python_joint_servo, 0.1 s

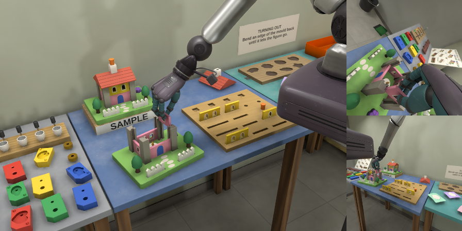R joints 27 70 46 104 -50 5 -53, 519 181 127, 28 -1 -96, 7 100 1, 4, tips 15 36 124, 24 55 126, 7 54 126, -10 41 59, -21 41 54. Torso joints 860. Base. Camera -181 748 671, 64 -56 -52, -67 -74 -4
arm.servo_j([0.471, 1.224, 0.808, 1.811, -0.875, 0.084, -0.929])
arm.gripper.move(0.004)
arm.move_thumb(0.015, 0.036, 0.124)
arm.move_index(0.024, 0.055, 0.126)
arm.move_middle(0.007, 0.054, 0.126)
arm.move_ring(-0.010, 0.041, 0.059)
arm.move_little(-0.021, 0.041, 0.054)
torso.move(0.860)
base.move(0.000, 0.000, 0.000)

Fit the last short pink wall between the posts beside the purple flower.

arm.servo_j([0.471, 1.280, 0.786, 1.791, -0.900, 0.049, -0.957])
arm.gripper.move(0.000)
arm.move_thumb(0.016, 0.044, 0.122)
arm.move_index(0.023, 0.051, 0.125)
arm.move_middle(0.006, 0.050, 0.124)
arm.move_ring(-0.010, 0.042, 0.059)
arm.move_little(-0.021, 0.041, 0.053)
